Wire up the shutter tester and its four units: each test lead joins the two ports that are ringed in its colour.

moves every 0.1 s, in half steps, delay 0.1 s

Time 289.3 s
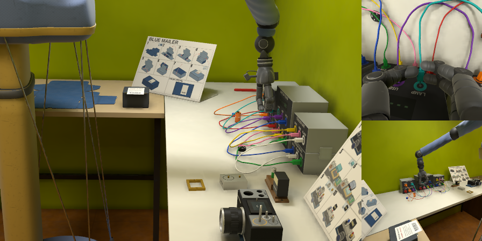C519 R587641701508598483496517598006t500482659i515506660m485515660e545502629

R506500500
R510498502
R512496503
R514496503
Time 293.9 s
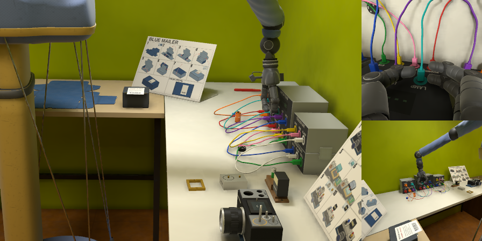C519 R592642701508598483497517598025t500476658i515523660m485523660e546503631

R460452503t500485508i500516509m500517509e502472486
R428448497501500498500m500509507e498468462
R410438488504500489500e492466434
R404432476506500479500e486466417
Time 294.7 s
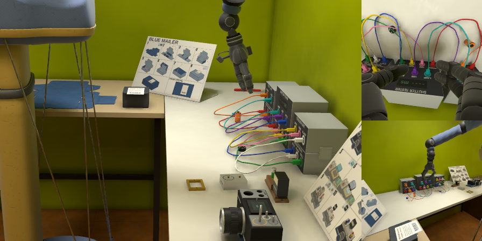C519 R566614694537593494498507600059t500459667i515540669m485541669e541487605

R462436476510496463500
R474458485508496475500
R486478492503498486500
hold
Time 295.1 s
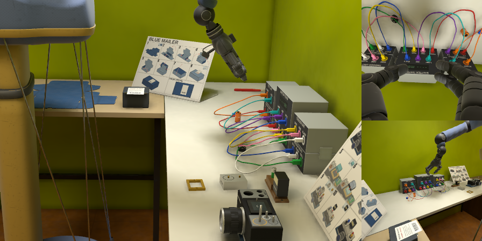C519 R559602689558582503496499600060t500458668i515540669m485541669e537483593

hold
hold
hold
hold
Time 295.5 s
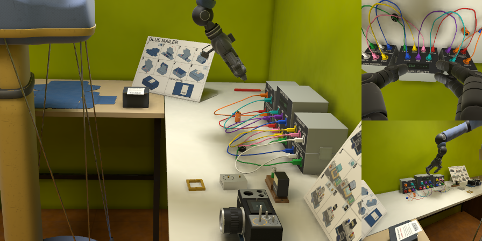C519 R559602689559581503496500600060t500458668i515540669m485541669e537483593

hold
hold
R497496503
hold
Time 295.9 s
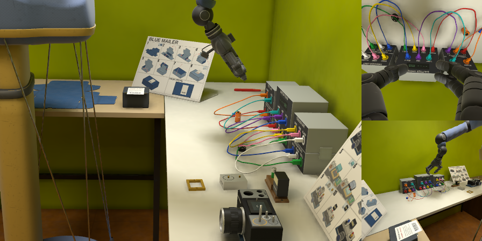C519 R559602688559581503496500600060t500458668i515540669m485541669e537483593

hold
hold
hold
hold
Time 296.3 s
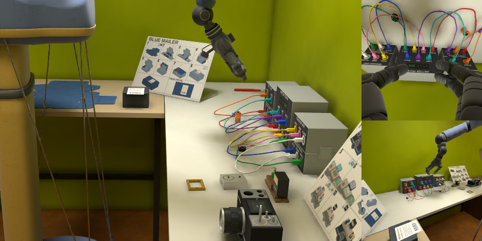C519 R559602689559581503496500600060t500458668i515540669m485541669e537483594

done
